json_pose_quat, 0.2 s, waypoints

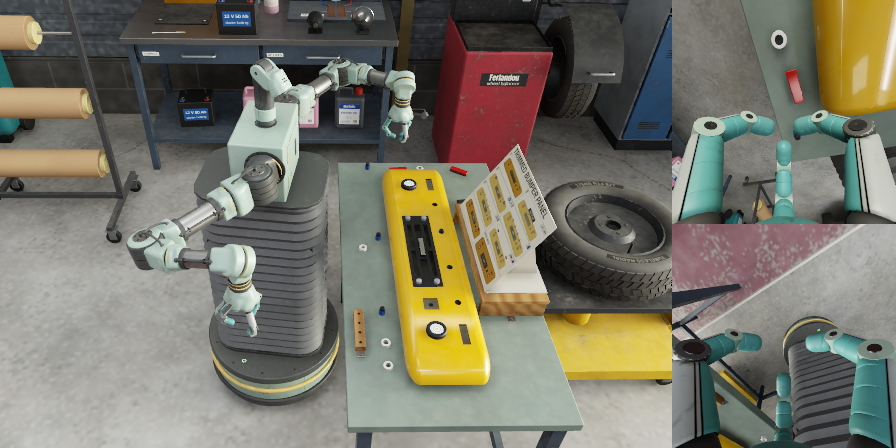R 62 -561 127, -1 0 -100, -61 79 0, 54, tips 0 -35 136, 30 17 136, -30 17 136. L 449 426 138, 0 0 -100, 42 -91 0, 24, tips 0 20 133, 17 -10 133, -17 -10 133. Base. Camera 405 -1574 1382, -7 76 -65, 99 11 2
{"right": {"position": [0.062, -0.561, 0.127], "rotation": [0.003, 0.323, -0.946, 0.000], "gripper": 0.054, "thumb": [0.000, -0.035, 0.136], "index": [0.030, 0.017, 0.136], "middle": [-0.030, 0.017, 0.136]}, "left": {"position": [0.449, 0.426, 0.138], "rotation": [0.000, 0.976, 0.216, -0.001], "gripper": 0.024, "thumb": [0.000, 0.020, 0.133], "index": [0.017, -0.010, 0.133], "middle": [-0.017, -0.010, 0.133]}, "base": [0.000, 0.000, 0.000]}

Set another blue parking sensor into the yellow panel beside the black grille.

{"right": {"position": [0.061, -0.560, 0.128], "rotation": [0.002, 0.323, -0.946, 0.001], "thumb": [0.000, -0.036, 0.136], "middle": [-0.031, 0.017, 0.136]}, "left": {"position": [0.448, 0.426, 0.138], "rotation": [0.001, 0.976, 0.216, -0.001], "gripper": 0.023}, "base": [0.008, -0.011, 0.065]}
